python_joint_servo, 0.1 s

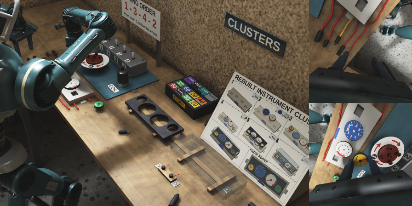R joints 115 18 -113 89 -65 76 139, 474 -52 146, 1 0 -100, 97 26 1, 42. L joints 96 54 -93 106 -86 91 -43, 447 244 112, 0 -1 -100, -100 9 0, 69. Torso joints 368. Base. Camera -759 -1037 1049, 72 34 -61, 43 -90 0
right.servo_j([2.012, 0.313, -1.975, 1.558, -1.143, 1.334, 2.417])
right.gripper.move(0.042)
left.servo_j([1.674, 0.950, -1.615, 1.857, -1.498, 1.585, -0.755])
left.gripper.move(0.069)
torso.move(0.368)
base.move(0.000, 0.000, 0.000)

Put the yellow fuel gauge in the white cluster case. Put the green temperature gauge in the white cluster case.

right.servo_j([1.968, 0.148, -1.953, 1.444, -1.135, 1.318, 2.475])
right.gripper.move(0.031)
left.servo_j([1.689, 1.070, -1.640, 1.821, -1.500, 1.595, -0.911])
left.gripper.move(0.067)
torso.move(0.370)
